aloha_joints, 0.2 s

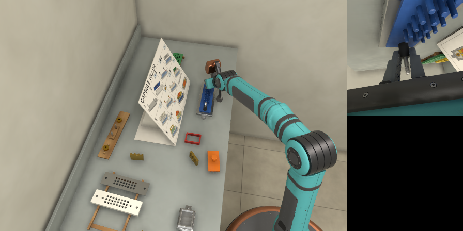R joints 74 8 105 0 22 1, 289 -773 41, 20 -68 -71, 96 28 0, 17. Base. Camera 550 377 1185, -4 -64 -77, -100 6 1
[1.284, 0.133, 1.836, -0.004, 0.390, 0.010, 0.15, 0.000, 0.000, 0.000]

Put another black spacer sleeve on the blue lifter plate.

[1.284, 0.133, 1.835, -0.003, 0.392, 0.009, 0.08, 0.000, 0.000, 0.000]
